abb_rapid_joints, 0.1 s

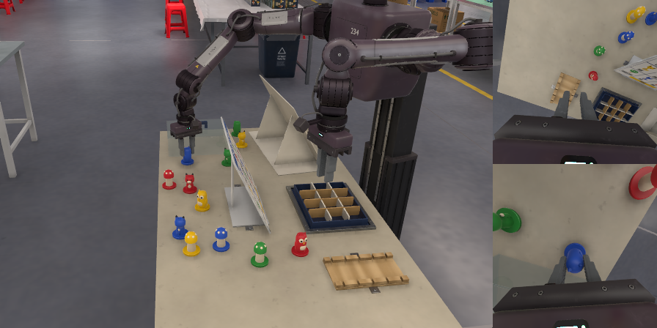R joints 86 38 -132 61 -48 17 -159, 550 -372 52, 0 0 -100, 98 17 0, 31. L joints 136 68 -136 106 -83 15 -54, 437 382 313, 0 0 -100, 5 -100 0, 20. Torso joints 841. Base. Camera 1019 1199 840, -37 -81 -46, -91 40 3
T_ROB_R: MoveAbsJ [85.9,37.9,-131.9,60.9,-48.2,16.8,-159.3], vmax, fine, tool0;
T_ROB_R: g_MoveTo 31.1;
T_ROB_L: MoveAbsJ [136.3,67.5,-136.3,106.4,-83.0,14.9,-54.2], vmax, fine, tool0;
T_ROB_L: g_MoveTo 20.2;
Set_torso [840.9];
Set_base [0.0,0.0,0.0];

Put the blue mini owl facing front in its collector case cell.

T_ROB_R: MoveAbsJ [89.4,40.5,-130.4,65.6,-51.7,15.1,-155.0], vmax, fine, tool0;
T_ROB_R: g_MoveTo 21.3;
T_ROB_L: MoveAbsJ [136.4,67.6,-136.3,106.5,-83.0,14.9,-54.2], vmax, fine, tool0;
Set_base [0.0,0.1,0.0];
